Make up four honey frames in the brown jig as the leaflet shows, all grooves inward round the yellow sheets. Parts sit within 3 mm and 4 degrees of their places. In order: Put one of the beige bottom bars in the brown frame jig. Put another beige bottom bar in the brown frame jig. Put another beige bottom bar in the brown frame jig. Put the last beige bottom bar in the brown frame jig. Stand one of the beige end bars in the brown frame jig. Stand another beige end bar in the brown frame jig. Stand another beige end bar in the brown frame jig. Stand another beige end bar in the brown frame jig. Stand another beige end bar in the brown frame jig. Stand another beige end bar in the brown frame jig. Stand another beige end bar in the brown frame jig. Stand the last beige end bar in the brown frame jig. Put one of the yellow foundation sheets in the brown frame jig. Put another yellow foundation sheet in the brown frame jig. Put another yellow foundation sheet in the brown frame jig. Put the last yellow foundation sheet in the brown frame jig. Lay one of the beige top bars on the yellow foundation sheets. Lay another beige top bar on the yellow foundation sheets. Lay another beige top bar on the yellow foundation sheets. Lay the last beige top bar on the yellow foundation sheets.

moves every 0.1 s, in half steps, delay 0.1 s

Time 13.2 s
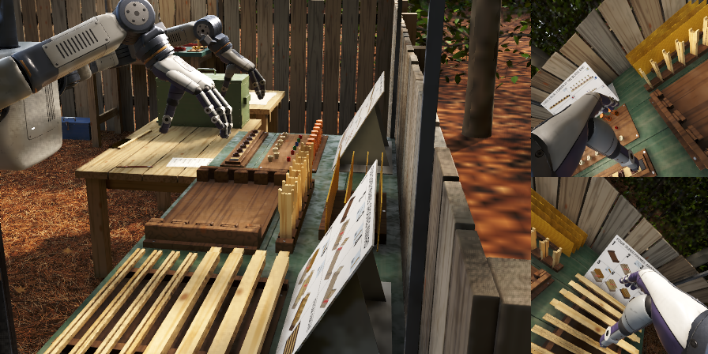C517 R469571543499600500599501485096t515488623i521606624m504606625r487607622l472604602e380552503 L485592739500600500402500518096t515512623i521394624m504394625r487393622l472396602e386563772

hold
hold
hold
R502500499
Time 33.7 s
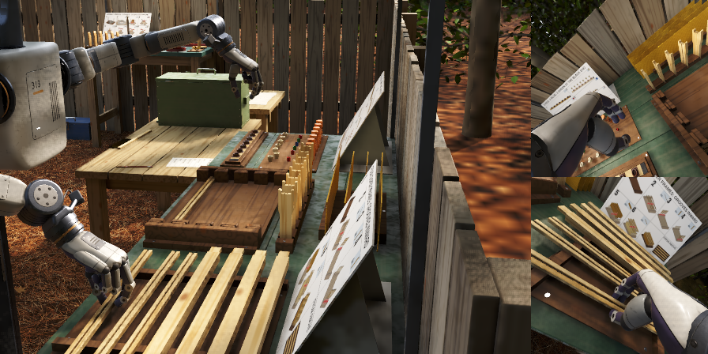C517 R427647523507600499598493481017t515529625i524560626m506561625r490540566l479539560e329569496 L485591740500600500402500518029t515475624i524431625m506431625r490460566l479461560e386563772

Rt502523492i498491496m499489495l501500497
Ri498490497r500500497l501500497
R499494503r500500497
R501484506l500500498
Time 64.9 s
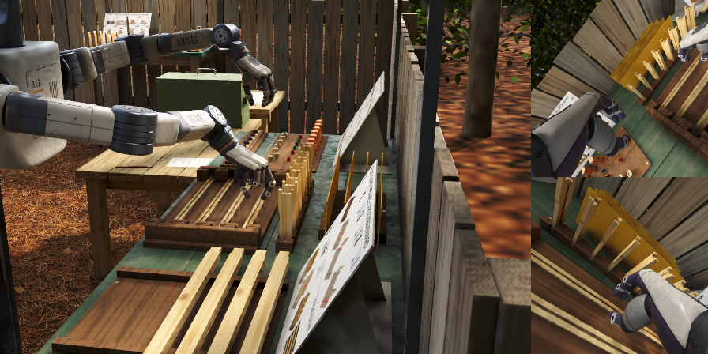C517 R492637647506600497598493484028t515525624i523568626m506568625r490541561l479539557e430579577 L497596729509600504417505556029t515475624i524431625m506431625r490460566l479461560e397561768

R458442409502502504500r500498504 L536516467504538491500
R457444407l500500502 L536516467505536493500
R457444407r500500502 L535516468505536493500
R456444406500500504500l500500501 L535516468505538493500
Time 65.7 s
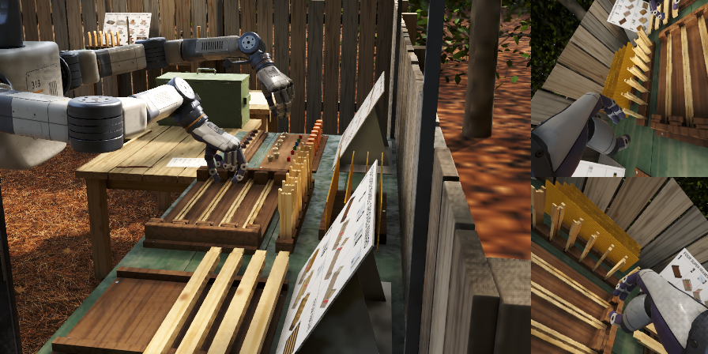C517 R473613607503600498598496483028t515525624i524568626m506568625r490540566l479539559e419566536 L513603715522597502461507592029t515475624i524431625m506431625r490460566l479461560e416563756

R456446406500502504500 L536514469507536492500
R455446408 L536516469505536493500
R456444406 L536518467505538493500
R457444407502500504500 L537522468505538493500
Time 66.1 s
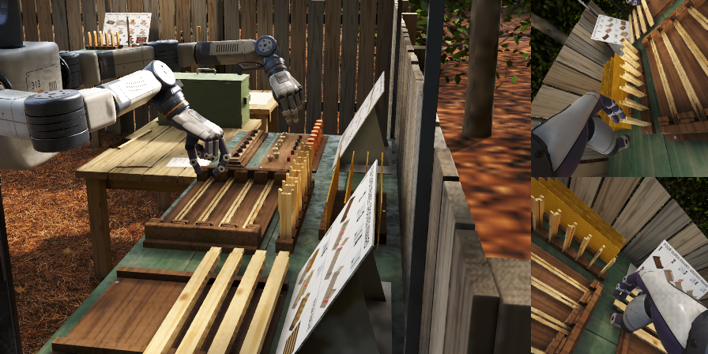C517 R464602588502600498598497482028t515525624i524568626m506568625r490540566l479539559e406561519 L521606708528596499487505599029t515475624i524431625m506431625r490460566l479461560e426564746

R456444406 L536526467505538493500
R458446409 L536528469505536493500
R461452419499500503500 L530530472505532493500
R468460433 L524526478505526493500
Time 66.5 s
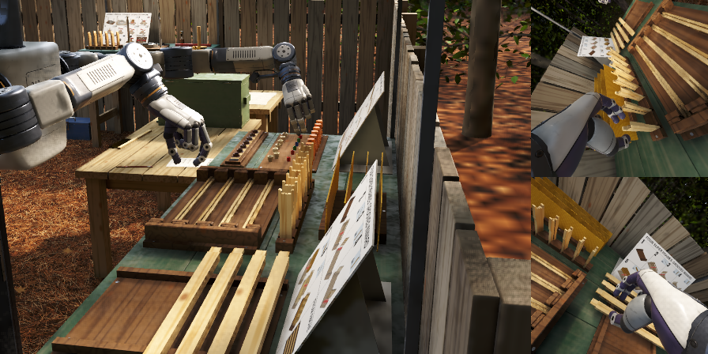C517 R456592572501600499598499482028t515525624i524568626m506568625r490540566l479539559e389558506 L527611703532595495509502600029t515475624i524431625m506431625r490460566l479461560e437567730

R476470452 L519520485504518495500
R486480469501502502500 L513514491503512496500
R492490486
hold
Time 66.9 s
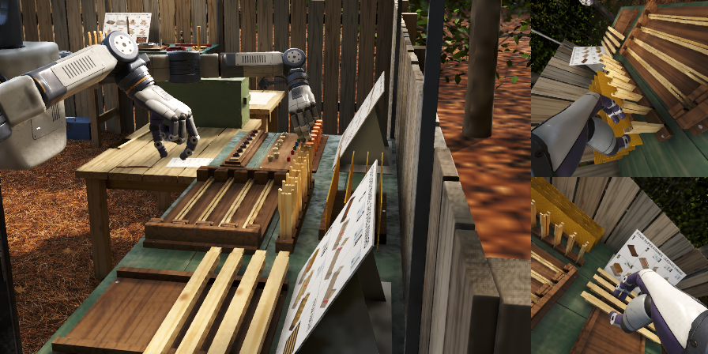C517 R453588565500600500598500481028t515525624i524568626m506568625r490540566l479539559e382558502 L530614700534594494519500598029t515475624i524431625m506431625r490460566l479461560e442568720

hold
hold
hold
L501508497t500496500i500505500m500504500
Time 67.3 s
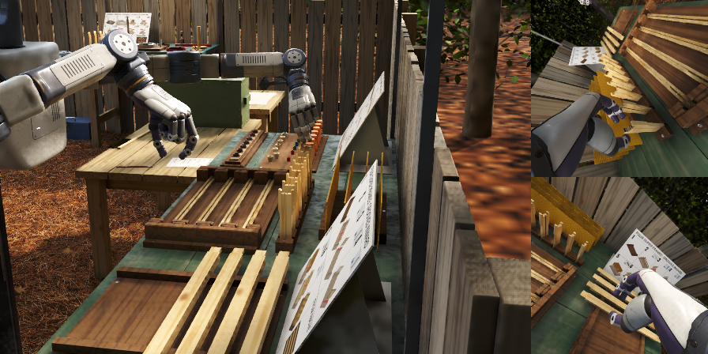C517 R453588565500600500598500481028t515525624i524568626m506568625r490540566l479539559e382558502 L530614700534594494518500598029t515475624i524431625m506431625r490460566l479461560e442568720

L501518497
L499532498i500505500m500504500
L500538500t500497500i500505500m500504500
L500534500t500497500i500505500m500504500
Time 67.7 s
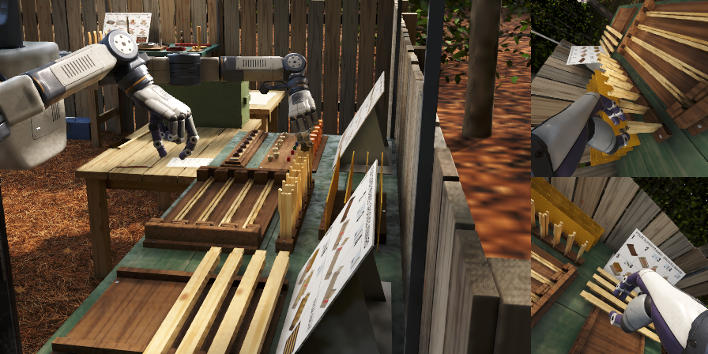C517 R453588565500600500598500481028t515525624i524568626m506568625r490540566l479539559e382558503 L530620700534594494518500598020t515471624i524437625m506436625r490460566l479461560e442571720

L502524499t500497500i500505500m501504500
L500512500t500497500i500505500m501504500
Lt500497500i500505500m500504500
R500500500 Lt500497500i500505500m500505500
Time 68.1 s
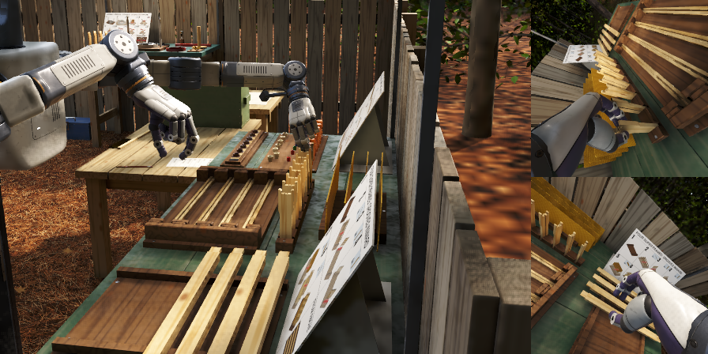C517 R453588565500600500598500481028t515525624i524568626m506568625r490540566l479539559e382558503 L530623700534594494518500598010t515468624i524443626m507441625r490460566l479461560e442572720

Lt500496500i500506500m500505500
Lt500501500i500501500m500505500
Lm500505500
Lt500491498i499505498m499502499r500500499l500500499
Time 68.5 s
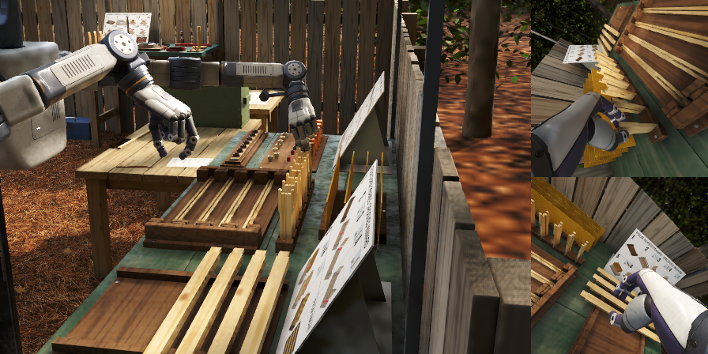C517 R453588565500600500598500481028t515525624i524568626m506568625r490540566l479539559e382558503 L530623700534594494518500598008t515469625i524446626m507446626r490460566l479461560e442572720

Lt501482495i498509497m499504497r500500497l500500497
Lt502476491i497512495m499507495l501500497
Ll501500497
Lt503479492i497512495m500509495l501501497
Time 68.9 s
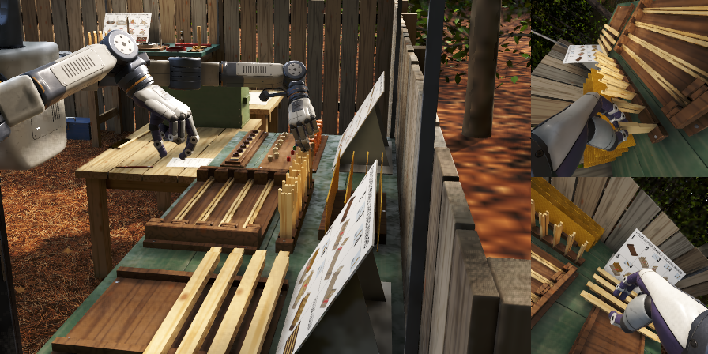C517 R453588565500600500598500481028t515525624i524568626m506568625r490540566l479539559e382558503 L530623700534594494518500598004t515465624i523446626m506446625r490460563l479461557e442572720

hold
Li498511496
hold
hold
hold
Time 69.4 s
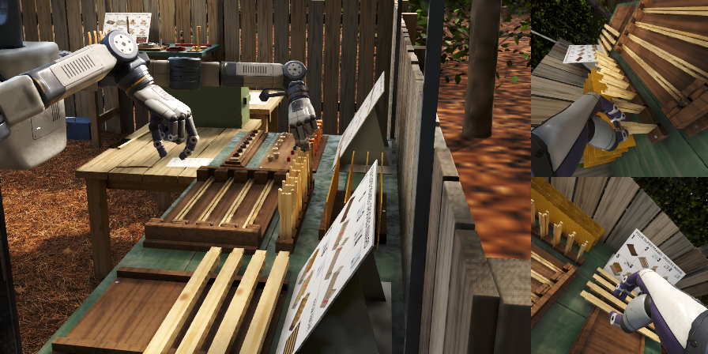C517 R453588565500600500598500481028t515525624i524568626m506568625r490540566l479539559e382558503 L530623700534594494518500598004t515465624i524446626m507446625r490460563l479462555e442572720

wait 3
L500488500
L500474500
L496448502
Re501500502 L490434503e490464528
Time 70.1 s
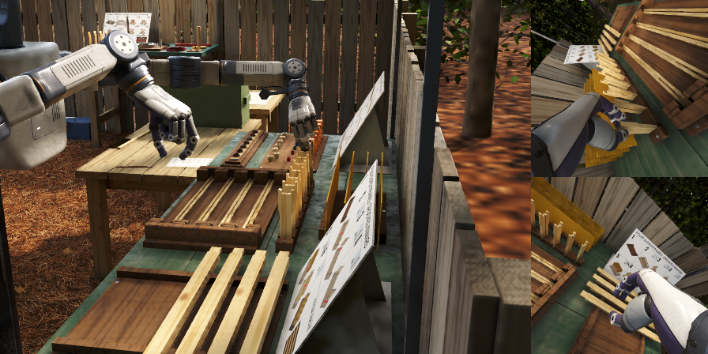C517 R453588565500600500598500481028t515525624i524568626m506568625r490540566l479539559e382558503 L530620700534594494518500598004t515465624i524446626m507446625r490460563l479462555e441570721

L472442506
L451466511
L440480515
L427484517498500501500
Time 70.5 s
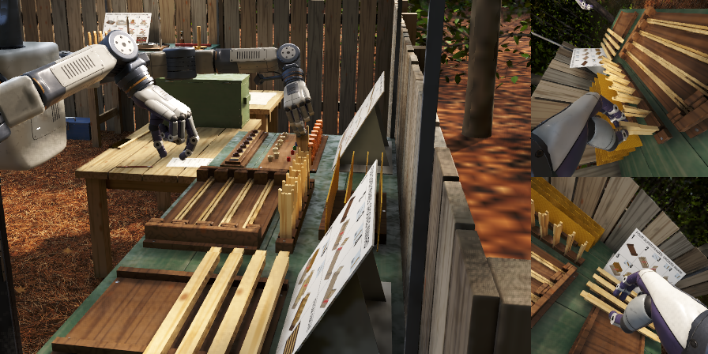C517 R453588565500600500598500481028t515525624i524568626m506568625r490540566l479539559e382558502 L523609701534594494518499598004t515465624i524447626m507446625r490460563l479462555e433566737

L408490520e424498598
L390496523e408498598
L383500527e402498592
L383504527e401502578
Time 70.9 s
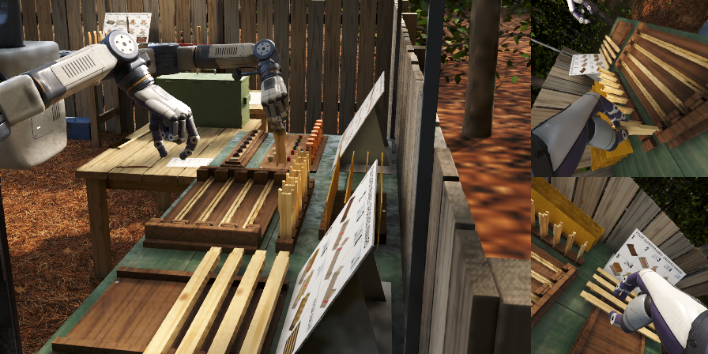C517 R453588565500600500598500481028t515525624i524568626m506568625r490540566l479539559e382558502 L504608705534594494518500598004t515465624i524447626m507446625r490460563l479462555e416566757

L387504527e402502567
L387506527e402502558
L385506528
L393506526
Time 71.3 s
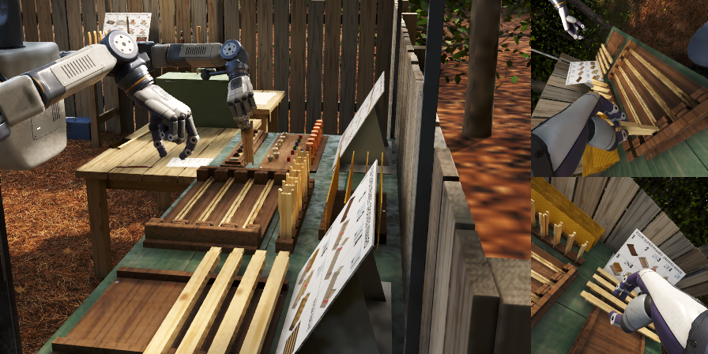C517 R453588565500600500598500481028t515525624i524568626m506568625r490540566l479539559e382558502 L481608711534594494518500598004t515465624i524447626m507446625r490460563l479462555e395566769

L405504522
L427504517
L452504512
L474502507
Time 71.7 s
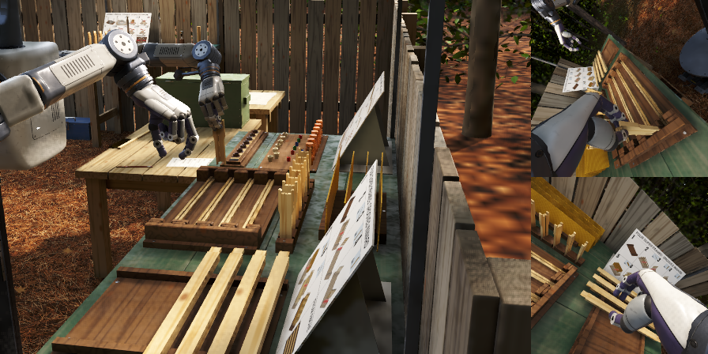C517 R453588565500600500598500481028t515525624i524568626m506568625r490540566l479539559e382558502 L463609715534594494518500598004t515465624i524447626m507446625r490460563l479462555e379566774

L490500503
hold
hold
L502502499497500504500
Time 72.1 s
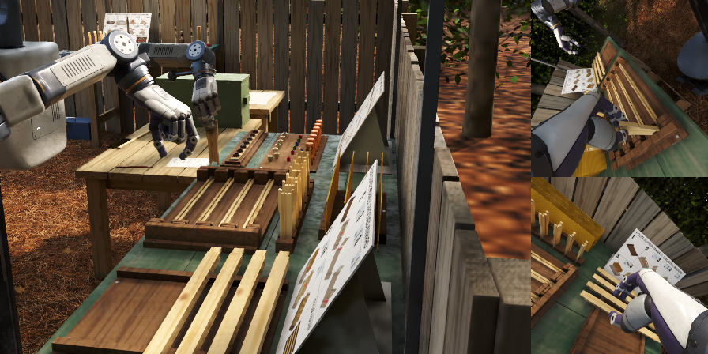C517 R453588565500600500598500481028t515525624i524568626m506568625r490540566l479539559e382558503 L460609715534594494518500598004t515465624i524447626m507446625r490460563l479462555e378566774

L501504497497500506500
L499510498497498506500
L500514500498498505500
L500518500
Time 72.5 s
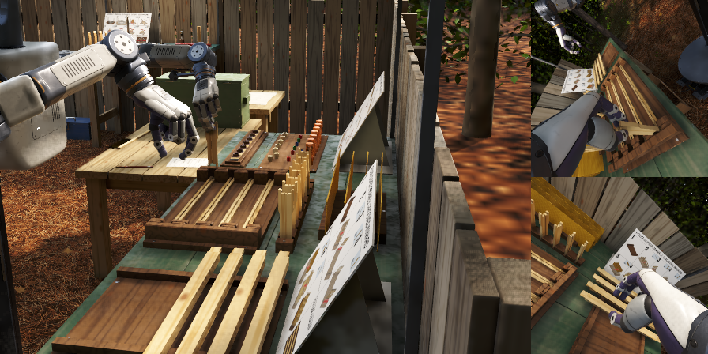C517 R453588565500600500598500481028t515525624i524568626m506568625r490540566l479539559e382558503 L460611715530595492517503598004t515465624i524447626m507446625r490460563l479462555e379566774

L499522498
L499532498
L500538500
L500536500
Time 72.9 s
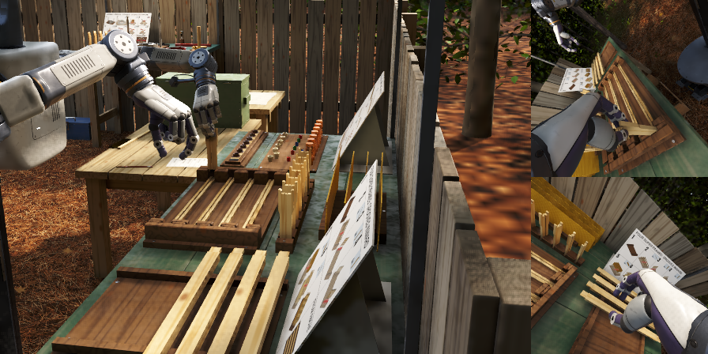C517 R453588565500600500598500481028t515525624i524568626m506568625r490540566l479539559e382558503 L460617715529595492517503598004t515465624i524447626m507446625r490460563l479462555e380567774

L500528500
L500516500
hold
hold
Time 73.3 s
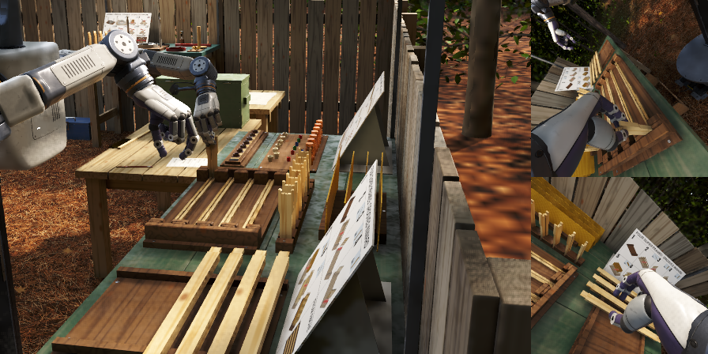C517 R453588565500600500598500481028t515525624i524568626m506568625r490540566l479539559e382558503 L460621715529595492517503598004t515465624i524447626m507446625r490460563l479462555e380567774

hold
Lt501489497i499505498m499505498
L500502500t499500500i500501500m500501500
L500500500t500502500i500498500m500498500
L500498500t500504500i500496500m500496500
L500488500t500509499i501484500m500488499r500500501l500500501
L502476499t500512500i499484499m500487500r500500502l500500502
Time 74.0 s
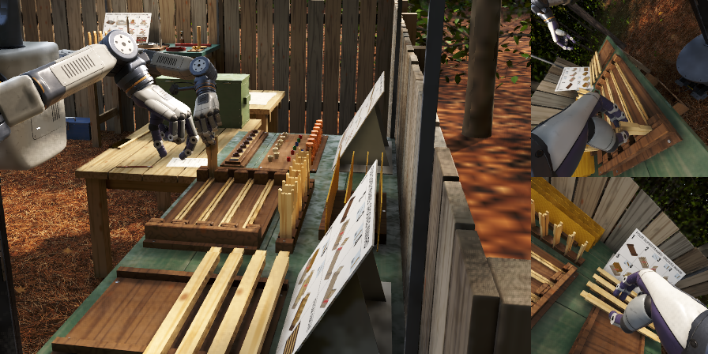C517 R453588565500600500598500481028t515525624i524568626m506568625r490540566l479539559e382558503 L460620715529595492517503598014t515470624i525441626m507441625r490460563l479462555e380567774

L505456497t500506500i499489499
L513444491t500501501i499497500m499496501r500500502l500500502
L541452471t500498500
L569470451502500499500i500501500l500500501
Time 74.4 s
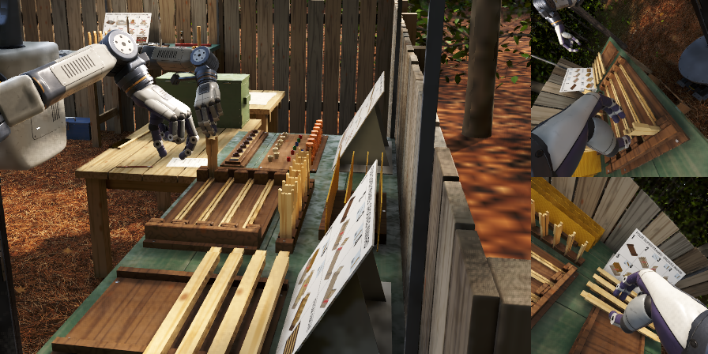C517 R452588565500600500598500481028t515525624i524568626m506568625r490540566l479539559e382558503 L463611713530595492517503598030t515476625i524430626m506431625r490460566l479462557e383566773

Re501500502 L587488439502502499500l500499501e597496465
L593494436501502497500
L591496437l500499501
L588498436501500497500l500500501
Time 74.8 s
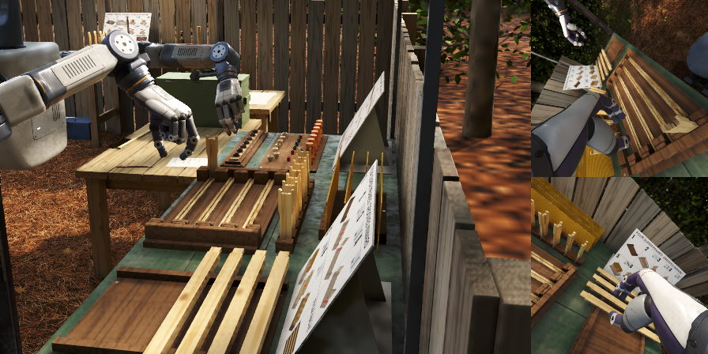C517 R453588565500600500598500481028t515525624i524568626m506568625r490540566l479539559e382558503 L482609700530595492518502598029t515475624i524431625m506431625r490460566l478461558e404566765

L588500436
L589504438501500497500e585498438
L591508437500500496500e581498431
L589508438502500495500e575500421
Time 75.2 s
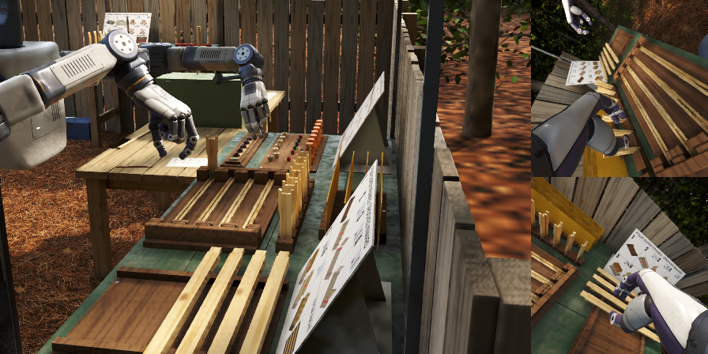C517 R453588565500600500598500481028t515525624i524568626m506568625r490540566l479539559e382557503 L500609687531595492519502598029t515475624i524431625m506431625r490460566l478461559e421566752

L586512437e573504417
L585512438501502497500e569504408
L575514446501502497500
L563514457
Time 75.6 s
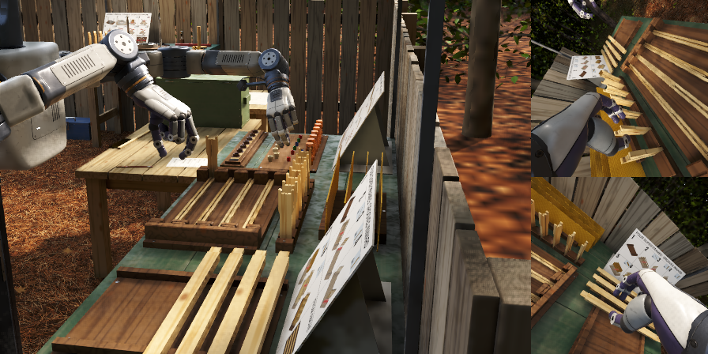C517 R453588565500600500598500481028t515525624i524568626m506568625r490540566l479539559e382558503 L519612674532594493520501598029t515475624i524431625m506431625r490460566l478461559e436567733

L546512471
L528508480
L513504491501500497500
hold
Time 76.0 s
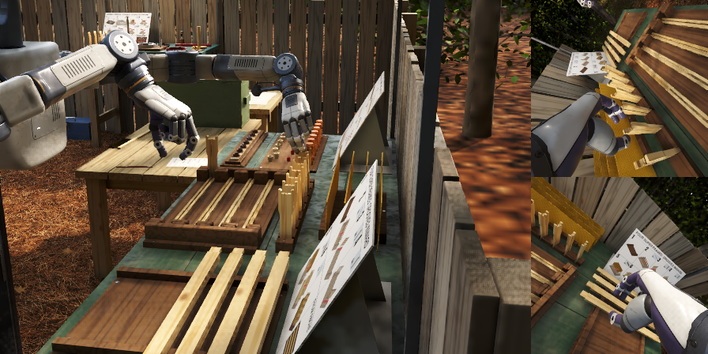C517 R453588565500600500598500481028t515525624i524568626m506568625r490540566l479539559e382558503 L524614670533594493520500598029t515475624i524431625m506431625r490460566l478461559e440568724

hold
hold
L501508502500498500500t500496500i500505500m500505500
L502518504500496500500
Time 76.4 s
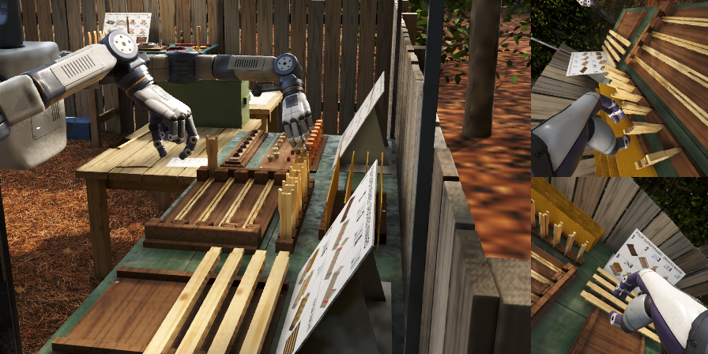C517 R453588565500600500598500481028t515525624i524568626m506568625r490540566l479539559e382558503 L524614670534594493519500598028t515475624i524432625m506432626r490460566l478461559e440568724

L502532504500496500500t500496500i500505500m500505500
L501538502t500496500i500505500m500506500
L500536500t500496500i500505500m500505500
L500526500i500505500m500506500
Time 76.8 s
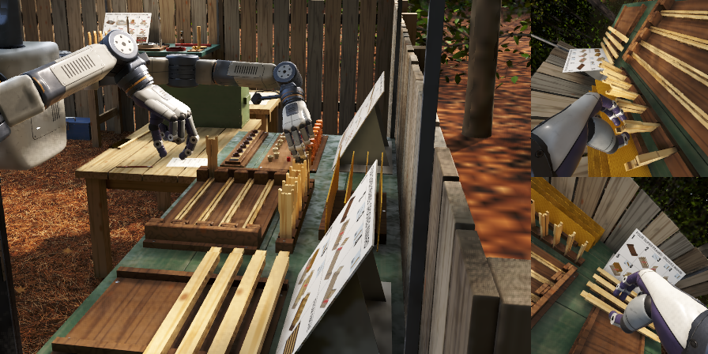C517 R453588565500600500598500481028t515525624i524568626m506568625r490540566l479539559e382558503 L524622671534594494518500598014t515469624i524440625m506440626r490460566l478461559e440572724

L500514500t500496500i500505500m500506500
Lt500496500i500505500m500506500
Lt500496500i500505500m500506500
Lt500501500i500506500m500501499
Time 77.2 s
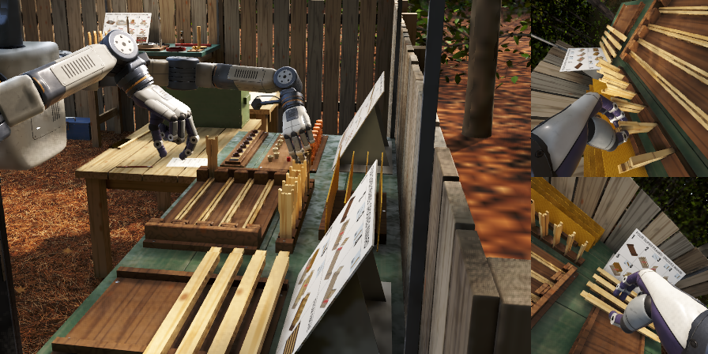C517 R453588565500600500598500481028t515525624i524568626m506568625r490540566l479539559e382558503 L524623671534594494518500598007t515467625i524445626m506446627r490460566l478461559e440573724

Lt500496499i499502499m500503498
Lt501487496i498504498m500506497r500500498l501499499
Lt502478492i498507496m499509495r500500497l501499497
Lt502477491i498509496m499510495
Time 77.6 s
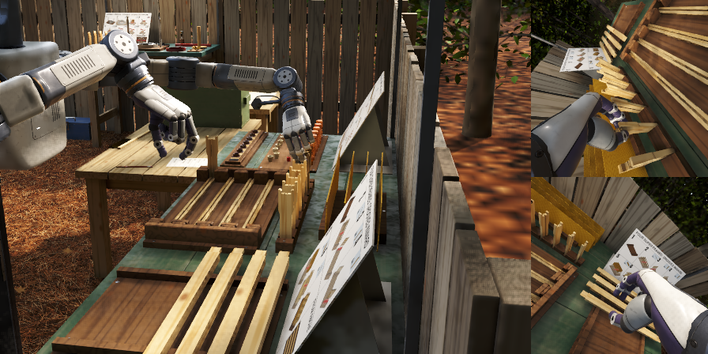C517 R453588565500600500598500481028t515525624i524568626m506568625r490540566l479539559e382558503 L524623671534594494518500598005t515466624i523446625m507446625r490460564l479461558e440573724

Lt502478492i498510496m499511495r500500497
Ll501501498
hold
hold
Ll501501499
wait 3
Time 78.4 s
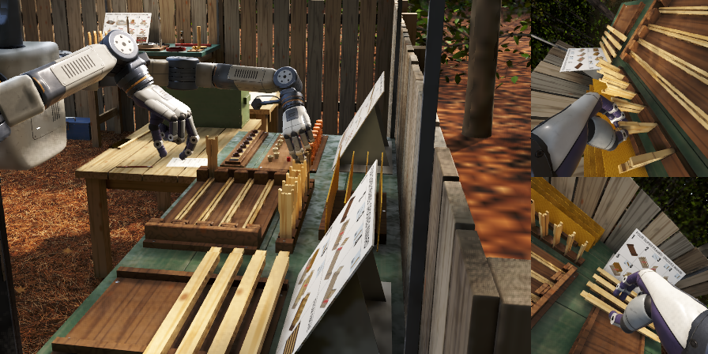C517 R453588565500600500598500481028t515525624i524568626m506568625r490540566l479539559e382558503 L524623671534594494518500598004t515465624i524446625m507446626r491460561l480462554e440573724

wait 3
L500490500
L498474501e497480506
L497452499
L489436501
L460440510
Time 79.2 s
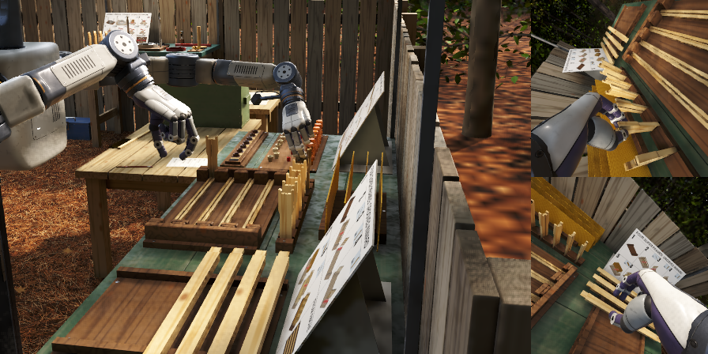C517 R453588565500600500598500481028t515525624i524568626m506568625r490540566l479539559e382558503 L524616671534594494518500598004t515465624i524446625m507446626r491460561l480462554e440568726

L428452523
L411474541e436486601
L409486559e432488596
L414500572499500503500e426496590
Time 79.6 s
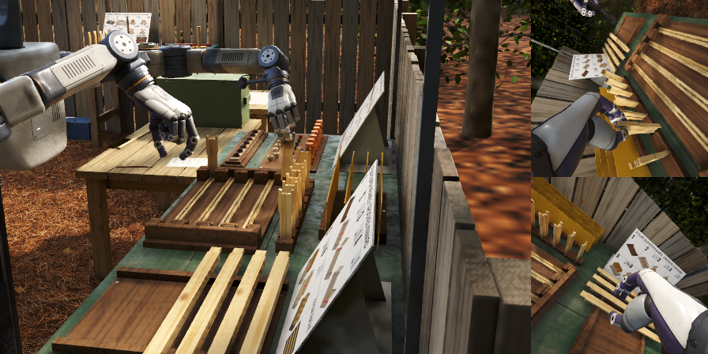C517 R453588565500600500598500481028t515525624i524568626m506568625r490540566l479539559e382558503 L510608677534594494517500598004t515465624i524446625m507446626r491460561l480462554e428565744

L421504577497500504500e427502579
L424506582
L425508584499500503500
L425506584500500504500
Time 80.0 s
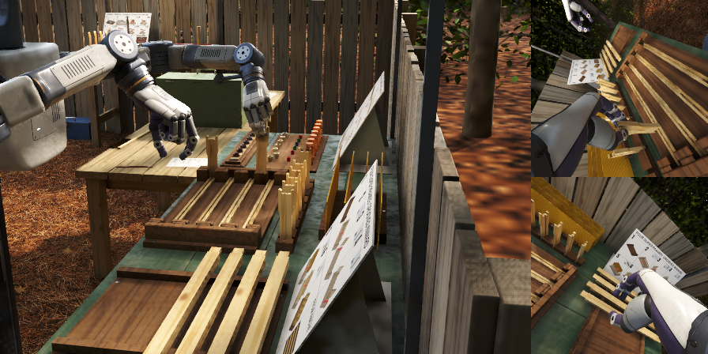C517 R453588565500600500598500481028t515525624i524568626m506568625r490540566l479539559e382558503 L492608695533594494517501599004t515465624i524446625m507446626r491460561l480462554e412566760

L428506580
L436506571499500503500
L447506561499500503500
L464502542
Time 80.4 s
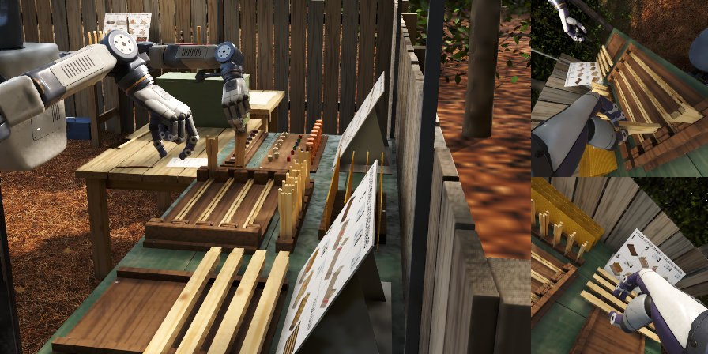C517 R453588565500600500598500481028t515525624i524568626m506568625r490540566l479539559e382558503 L479609708532594493517501599004t515465624i524446625m507446626r491460561l480462554e397567768

L476502527
L488502511
hold
hold
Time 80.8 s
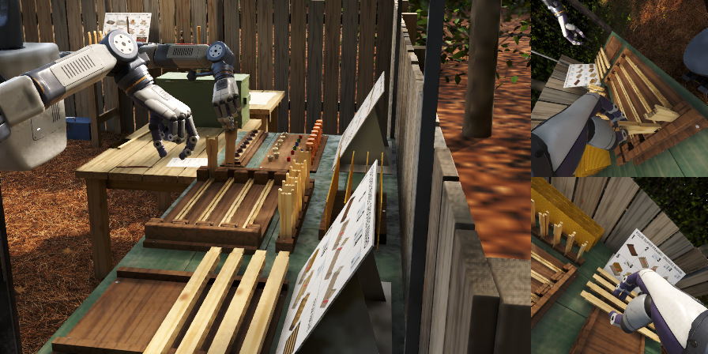C517 R453588565500600500598500481028t515525624i524568626m506568625r490540566l479539559e382558503 L475610713532595493517502599004t515465624i524446625m507446626r491460561l480462554e393567770

L502500499499502498500
L500500500498504496500
L500502500498506492500
L499504498498506492500
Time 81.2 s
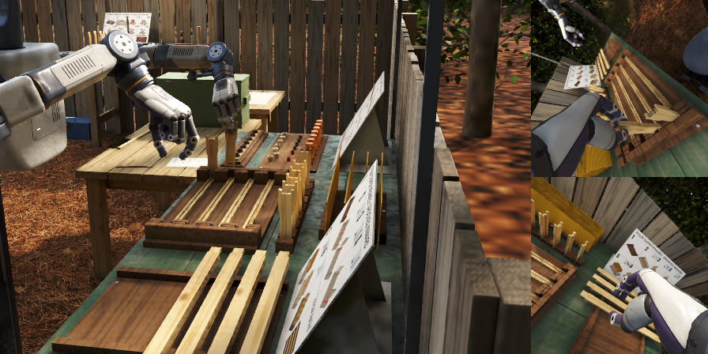C517 R453588565500600500598500481028t515525624i524568626m506568625r490540566l479539559e382558503 L475610713534594491519502598004t515465624i524446625m507446626r491460561l480462554e392567770

L499508498498506492500
L499512498
L500518500499502498500
L500522500
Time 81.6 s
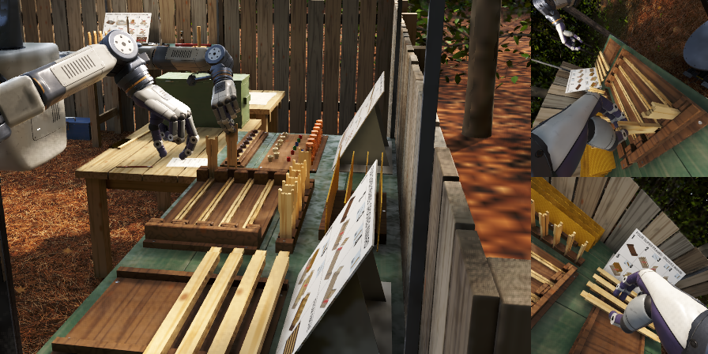C517 R453588565500600500598500481028t515525624i524568626m506568625r490540566l479539559e382558503 L475612712537592490522502597004t515465624i524446625m507446626r491460561l480462554e391567771

L500530500
L500538500
L500536500
L500528500
